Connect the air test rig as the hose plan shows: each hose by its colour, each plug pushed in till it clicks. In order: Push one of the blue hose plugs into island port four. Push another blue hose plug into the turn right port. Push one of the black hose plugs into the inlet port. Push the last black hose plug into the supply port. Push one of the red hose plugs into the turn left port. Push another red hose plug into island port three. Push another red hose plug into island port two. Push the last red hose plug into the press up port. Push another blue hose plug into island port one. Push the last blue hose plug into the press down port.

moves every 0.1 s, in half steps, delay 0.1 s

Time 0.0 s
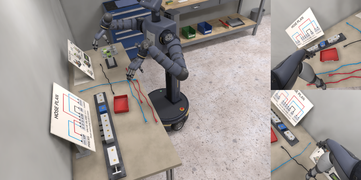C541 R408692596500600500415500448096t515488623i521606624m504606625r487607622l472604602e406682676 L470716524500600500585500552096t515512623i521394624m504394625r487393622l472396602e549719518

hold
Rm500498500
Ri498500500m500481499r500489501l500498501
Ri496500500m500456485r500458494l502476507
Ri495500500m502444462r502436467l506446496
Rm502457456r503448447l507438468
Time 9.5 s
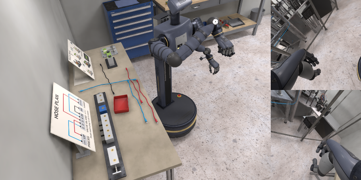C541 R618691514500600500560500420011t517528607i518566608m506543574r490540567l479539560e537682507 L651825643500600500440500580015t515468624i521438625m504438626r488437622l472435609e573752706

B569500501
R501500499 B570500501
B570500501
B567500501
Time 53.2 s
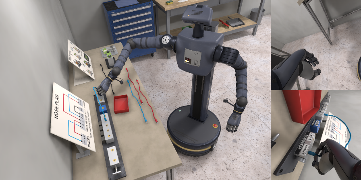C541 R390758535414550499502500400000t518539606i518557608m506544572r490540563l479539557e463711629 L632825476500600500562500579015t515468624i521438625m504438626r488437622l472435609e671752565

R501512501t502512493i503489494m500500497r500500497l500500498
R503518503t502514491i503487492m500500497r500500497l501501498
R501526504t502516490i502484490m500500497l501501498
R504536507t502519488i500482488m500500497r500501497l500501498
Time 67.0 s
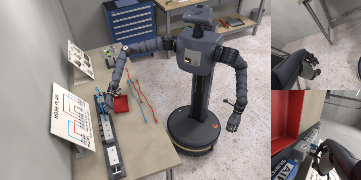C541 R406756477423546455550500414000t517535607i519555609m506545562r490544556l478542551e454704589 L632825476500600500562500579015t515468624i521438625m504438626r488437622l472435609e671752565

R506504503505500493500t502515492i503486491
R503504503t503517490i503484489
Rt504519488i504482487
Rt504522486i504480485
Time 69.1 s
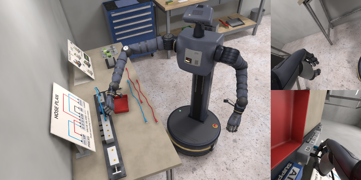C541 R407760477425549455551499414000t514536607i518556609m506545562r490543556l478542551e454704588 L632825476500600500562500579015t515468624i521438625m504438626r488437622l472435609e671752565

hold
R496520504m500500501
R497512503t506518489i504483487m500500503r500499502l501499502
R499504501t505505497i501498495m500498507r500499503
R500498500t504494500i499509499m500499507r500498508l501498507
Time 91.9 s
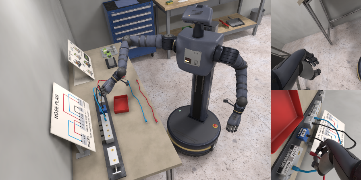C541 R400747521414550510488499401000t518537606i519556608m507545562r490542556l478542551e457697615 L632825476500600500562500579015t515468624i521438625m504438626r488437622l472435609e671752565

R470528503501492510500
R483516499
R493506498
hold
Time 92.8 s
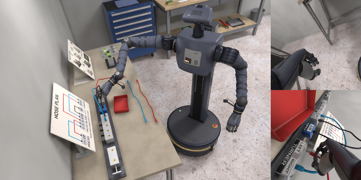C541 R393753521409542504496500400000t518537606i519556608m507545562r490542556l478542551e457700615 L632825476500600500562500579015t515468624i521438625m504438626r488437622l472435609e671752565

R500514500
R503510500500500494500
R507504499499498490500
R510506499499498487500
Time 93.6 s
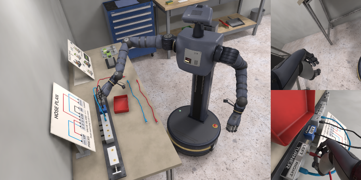C541 R394756521413549503497499400000t517537607i519556609m507545562r490542556l478542551e457700615 L632825476500600500562500579015t515468624i521438625m504438626r488437622l472435609e671752565

hold
R504504502
hold
hold
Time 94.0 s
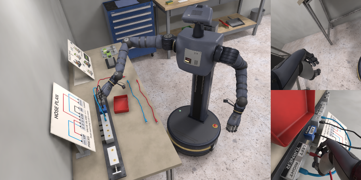C541 R394756521413550503496500400000t517537607i519556609m507545562r490542556l478542551e457700614 L632825476500600500562500579015t515468624i521438625m504438626r488437622l472435609e671752565

hold
R504516502e499500496
R504526504e499502496
R503532506
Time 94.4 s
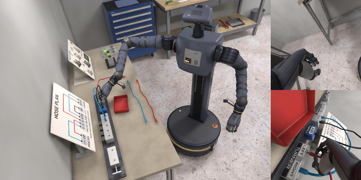C541 R394757521413550503496499400000t517537607i518556609m507545562r490542556l478542551e457700614 L632825476500600500562500579015t515468624i521438625m504438626r488437622l472435609e671752565

R501534507
R502538509
R501542510
hold
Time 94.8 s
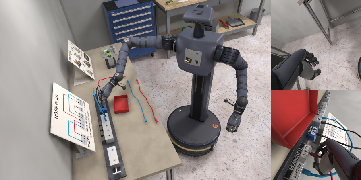C541 R395759521413549502497498400000t514537606i518557609m507545562r490542556l478542551e457701614 L632825476500600500562500579015t515468624i521438625m504438626r488437622l472435609e671752565

hold
hold
R498520507i506476482r500501500
R500512503t506517489i504482487m500499503r500500501l500499501
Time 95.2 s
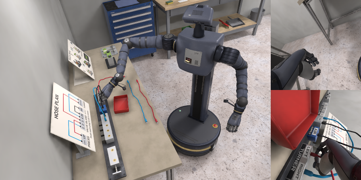C541 R395760521413549502497498400000t514537606i518557609m507545562r490542556l478542551e457701613 L632826476500600500562500579015t515468624i521438625m504438626r488437622l472435609e671752565

R500506503t504504498i501495495m500498507r500499506l501498505
R501500501t503495501i499505499m500499507r500497507l501497506
R501496501t503493501i499507499m500500506r500499508l501498507
R500494500t502492502i499507500
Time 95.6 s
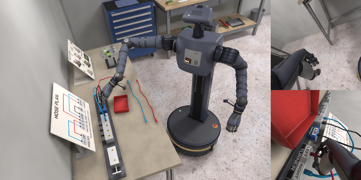C541 R395760521414550503496500400000t516536606i518559608m507543568r490541561l478540555e457701614 L632825476500600500562500579015t515468624i521438625m504438626r488437622l472435609e671752565

R499490499t501495500i500504500r500500502l500500502
R499490499t500499499i500501500m499500504r500500501l500500501
R499492499t500501499i500499500
Rr500500501
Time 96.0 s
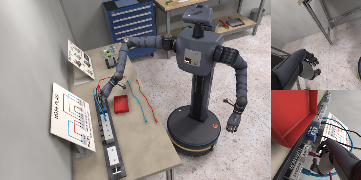C541 R395758521414550503496500400010t518529607i518565608m507544572r490540565l478539559e457700614 L632825476500600500562500579015t515468624i521438625m504438626r488437622l472435609e671752565

R500500500m500500501
Ri500499500
Rt500503500i501496500
Rt500504500i501495500
Ri501495500
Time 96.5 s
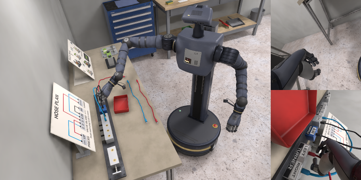C541 R395758521414550503497500400008t518531606i518564608m506543574r490540566l478539559e457700614 L632825476500600500562500579015t515468624i521438625m504438626r488437622l472435609e671752565

Rt500503500i500495500
Ri500495500
Rt500502500i500495500
Rt500502500i501495500
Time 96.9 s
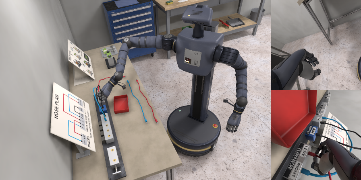C541 R395758521414550503497500400000t518535606i518557608m506543574r490540566l478539559e457700614 L632825476500600500562500579015t515468624i521438625m504438626r488437622l472435609e671752565

R500500503t500503500i500499500
Rt500502499i501496498
Rt501510493i502488492m500500497r500500498l501500498
Rt502518488i504480486r500500497
Rt503523484i505476481m500500497l501500497
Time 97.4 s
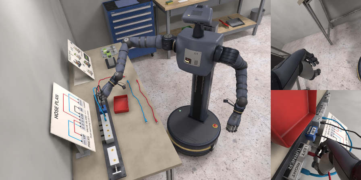C541 R395758521414550503497500400000t518537606i519556609m506543574r490540566l479539559e457700614 L632825476500600500562500579015t515468624i521438625m504438626r488437622l472435609e671752565

Rm500500497r500500497
Rm500500497r500500497l501500497
Ri505478483m500500497
R501510501m500500497r500500497l500501498
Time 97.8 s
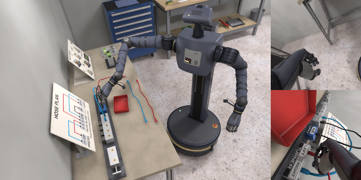C541 R394758521413550503496500400000t517538606i519554608m506543570r490540562l479539556e457700614 L632825476500600500562500579015t515468624i521438625m504438626r488437622l472435609e671752565

R503518503t504522484m500500497l500500498
R504524504i505477482m500500497r500501497l500500498
R503530506m500500497l500501498
R503536506r500501498
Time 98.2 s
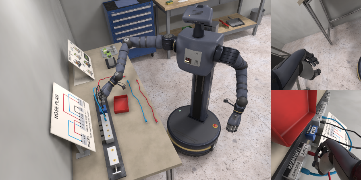C541 R394758521413549503496499400000t517539606i519554608m506543566r490540559l479539553e457700614 L632825476500600500562500579015t515468624i521438625m504438626r488437622l472435609e671752565

R504540507m500501498r500501498l500501499
R504540507l500501499
Rm500501499r500501499
R504540507
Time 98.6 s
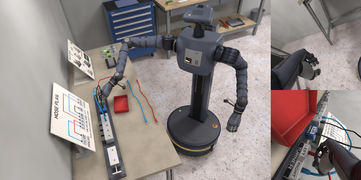C541 R394758521413549503496498400000t517539606i519554608m506544563r490541557l478541552e457701614 L632826476500600500562500579015t515468624i521438625m504438626r488437622l472435609e671752565

hold
R504538507t504521485r499501500
R503528506t503515491i504484488m500500502r499500501l500500501
R503516503t502501497i501499496m500499507r500499506l500499503
R501508501t501491502i499510500m500499506l501498507
R501500499t501488501i499511500m500499509r500499504l500499504
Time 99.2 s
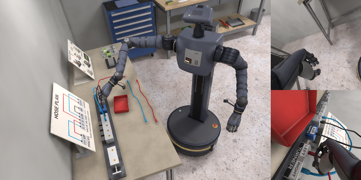C541 R394758522413550503496499400000t517539605i519555608m506544565r490542558l478541552e457701614 L632826476500600500562500579015t515468624i521438625m504438626r488437622l472435609e671752565

R501494499t501488502i498511500r500500502
R504486499t500495500i499505500r500500502l500500502
R521478497i500501500
R540468496499498499500t500501500i500498500r500500502e502484514
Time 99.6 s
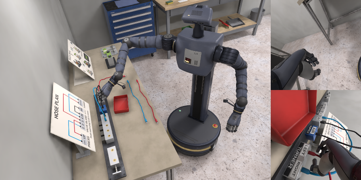C541 R395757522414550503496500400013t518527607i517567607m506543574r490541563l478540557e457700615 L632825476500600500562500579015t515468624i521438625m504438626r488437622l472435609e671752565

R561464501500494489500t500501500r500500502l501500501e507476529 Le501498501
R573470512501488477500i500499500
R569478537503484470500l500500501
R555486563503484468500r500499501
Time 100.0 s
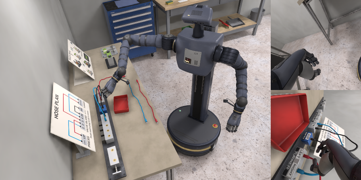C541 R409750522420559498503500400011t518528606i517566607m506543574r490541565l479539559e460696625 L632825476500600500562500579015t515468624i521438625m504438626r488437622l472435609e671752565

R536492581503484468500
R523498587503484468500
R516500588503482468500
R515500590506482468500
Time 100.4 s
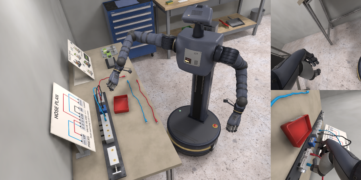C541 R416750537434574492513501401011t518528606i517566608m506543574r490540566l478539559e468698639 L632825476500600500562500579015t515468624i521438625m504438626r488437622l472435609e671752565

R514500593507482469500
R514500593508482468500
R513500594508482468500e531520531
R512498593508482468500e523518522
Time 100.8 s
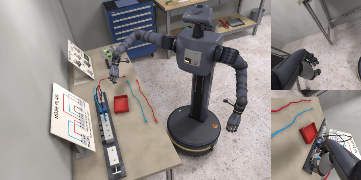C541 R421750556454588488526500404011t518528606i517566608m506543574r490540566l478539559e477702650 L632825476500600500562500579015t515468624i521438625m504438626r488437622l472435609e671752565

R513500594511482468500e515512513
R514500593514484468500e510506507
R514500593514484468500e508504506
R513504594515482470500
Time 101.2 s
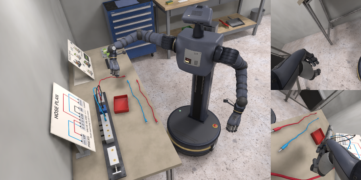C541 R425750576476597490539500408011t518528606i517566608m506543574r490540566l478539559e482705654 L632825476500600500562500579015t515468624i521438625m504438626r488437622l472435609e671752565

R512514593517482471500
R512524587517484471500
R510544570518484472500
R506564548520484474500
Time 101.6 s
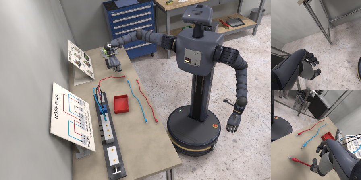C541 R429753595498600498550499413011t518528606i517566608m506543574r490540566l478539559e482704654 L632825476500600500562500579015t515468624i521438625m504438626r488437622l472435609e671752565

R505570526515486478500
R501560510511490485500
R500536503507496493500
R501516501
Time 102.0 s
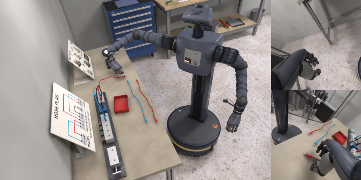C541 R431766602514599508558499419011t518528606i517566608m506543574r490540566l478539559e475701648 L632825476500600500562500579015t515468624i521438625m504438626r488437622l472435609e671752565

hold
R500500500500500500500
hold
hold
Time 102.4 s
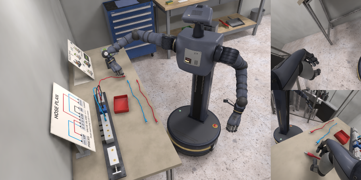C541 R431768602514598510559500419011t518528606i517566608m506543574r490540566l478539559e474701647 L632825476500600500562500579015t515468624i521438625m504438626r488437622l472435609e671752565

R507520496494506508500
R512538492489510515500
R510538496492508512500
R504528499497504506500
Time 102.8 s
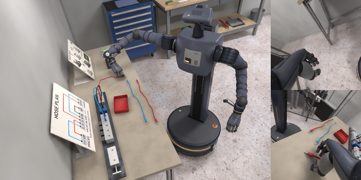C541 R432772601510599506556500417011t518528606i517566608m506543574r490540566l478539559e477701650 L632825476500600500562500579015t515468624i521438625m504438626r488437622l472435609e671752565

R501516499
R500506497
hold
hold
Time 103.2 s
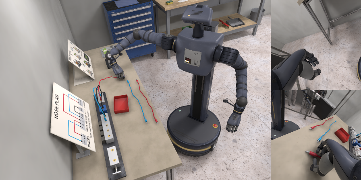C541 R432777601507600505554500416011t518528606i517566608m506543574r490540566l478539559e477702650 L632825476500600500562500579015t515468624i521438625m504438626r488437622l472435609e671752565

R500500500
hold
Rt500504500i500496500
Rt500505500i501495500
hold
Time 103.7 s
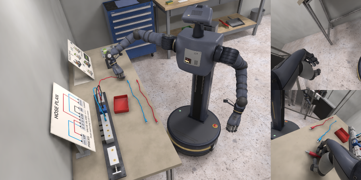C541 R432777601507600505554500416007t518531607i518563608m506543574r490540566l478539559e477702650 L632825476500600500562500579015t515468624i521438625m504438626r488437622l472435609e671752565

Ri501495500
Ri500495500
Rt500501500i500495500
Rt500502500i500495500
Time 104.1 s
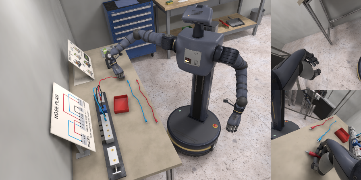C541 R432777601507600505554500416002t518533606i518558608m506543574r490540566l478539559e477702650 L632825476500600500562500579015t515468624i521438625m504438626r488437622l472435609e671752565

Rt500503500i501495500
Rt500503500i501495500
Rt501503497i501496497
Rt501513491i502489491m500500498r500500498l501500498
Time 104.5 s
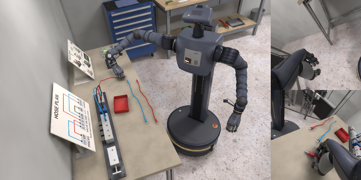C541 R432777601507600505554500416000t517535607i519554609m506543574r490540566l478539559e477702650 L632825476500600500562500579015t515468624i521438625m504438626r488437622l472435609e671752565

Rt503522485i504480484m500500497r500500497
R500496500t503524484i504479484m500500497l501500497
R501476499499500501500t502519489i503483489m500500497r500500497e512510510
R503454494497502503500t501515492i502487492m500500497r500500497l501500498
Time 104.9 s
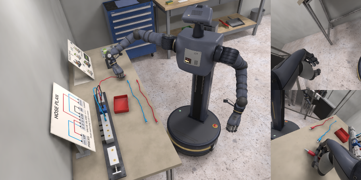C541 R432776601507600505554500416000t518537605i520552606m506543571r490540563l479540557e477702650 L632825476500600500562500579015t515468624i521438625m504438626r488437622l472435609e671752565

R508440473494508508500t501511495i502490495m500500497r500500497l500500498
R512436448494514514500t501511494m500500497r500500497l500500498
R516448423491516517500i502489494m500500497r500500497l500500498
R518466407489516518500t501512493m500500497l500501498
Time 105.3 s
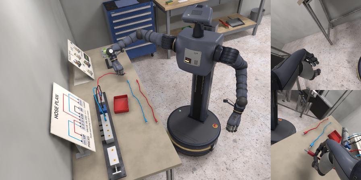C541 R434763593500600500548500412000t518537607i519552608m506543567r490540560l479540554e482704655 L632825476500600500562500579015t515468624i521438625m504438626r488437622l472435609e671752565

R521480399489518521500t502514492i503488492m500500497r500501498l500501498
R523486398489518521500t502516490i503486490l500501498
R523488398489518521500t502518489i503484489m500501498r500501498e490498493
R523488398491518519500t503520487i504482487r499501499l500501499e481498482
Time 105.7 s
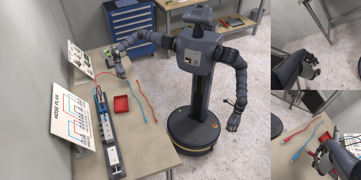C541 R437759571484599494537500407000t518537607i519552608m507543564r490540558l478541552e483704656 L632825476500600500562500579015t515468624i521438625m504438626r488437622l472435609e671752565

R523488398492518521500t503523485i504480485m500501499l500501499
R521486396493516522500t504525482i505479482m500501499r499502499
R523488398493516522500
R523488395493518522500i505478482
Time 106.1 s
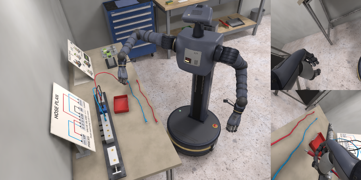C541 R441756549469595493524501403000t518537607i519552608m507545563r490542556l478542551e477702650 L632825476500600500562500579015t515468624i521438625m504438626r488437622l472435609e671751565

R524488396495518521500
R524488396496516522500
R521488396496516522500
R521488396496518522500
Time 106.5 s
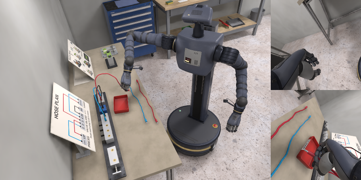C541 R445753528453588495512501401000t517537607i519551608m507545562r490542556l478542551e465696635 L632825476500600500562500579015t515468624i521438625m504438626r488437622l472435609e671751565

R519486396498518524500
R514486394498518524500e467480357
R503488394499518523500
R489486396500518524500
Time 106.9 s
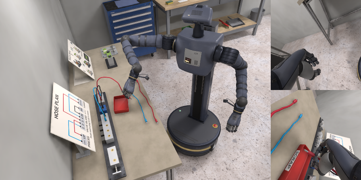C541 R448750505439579501498500400000t517537607i519551608m507545562r490542556l478542551e455692608 L632825476500600500562500579015t515468624i521438625m504438626r488437622l472435609e671752565

R472488401502516523500
R457488406502516523500e512496383
R450490410502518523500e519496393
R446490411502518523500e527502391
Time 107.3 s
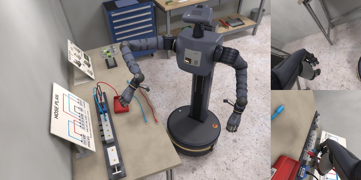C541 R441747484427568511486500401000t517537607i519551608m507545562r490542556l478542551e455690580 L632825476500600500562500579015t515468624i521438625m504438626r488437622l472435609e671752565

R443490411505516523500e534506395
R443490411506516521500
R438498418506516521500t504526481
R434506428506516521500
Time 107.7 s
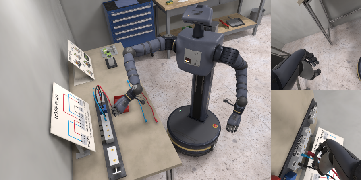C541 R428744466420555523473500404000t517537607i519552608m507545562r490542556l478542551e462691557 L632825476500600500562500579015t515468624i521438625m504438626r488437622l472435609e671752565

R434524455506514519500
R439536480504512516500i505478481
R450536499502506511500
R464530508
